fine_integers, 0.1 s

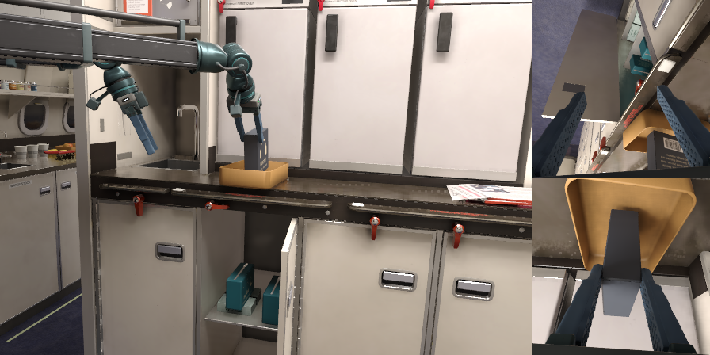R 891 -97 553, 45 42 -79, -68 73 0, 40. L 627 -54 525, 39 -16 -91, 36 93 0, 80. Camera 330 -1076 628, 52 84 -16, 85 -53 4
89112,-9718,55319,-9175,23284,3160,3963,62663,-5409,52503,5009,26637,-1153,8000

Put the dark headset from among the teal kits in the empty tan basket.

89295,-9471,55033,-9228,23458,3132,3616,62678,-5409,52482,5012,26658,-1144,8000
